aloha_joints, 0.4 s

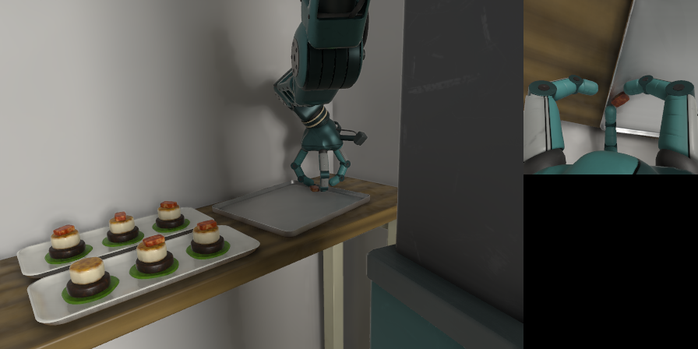R joints 15 25 63 -38 -75 -104, 505 -186 7, 0 0 -100, -8 100 0, 42, tips 0 -29 136, 25 15 136, -25 15 136. Torso joints 845. Base. Camera -237 245 255, 91 -35 -24, -37 -93 -5
[0.270, 0.433, 1.096, -0.671, -1.315, -1.821, 0.28, 0.000, -0.029, 0.136, 0.025, 0.015, 0.136, -0.025, 0.015, 0.136, 0.845, 0.000, 0.000, 0.000]

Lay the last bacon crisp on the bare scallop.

[0.273, 0.400, 1.149, -0.668, -1.330, -1.836, 0.28, 0.000, -0.029, 0.136, 0.025, 0.015, 0.136, -0.025, 0.014, 0.136, 0.845, 0.000, 0.000, 0.000]
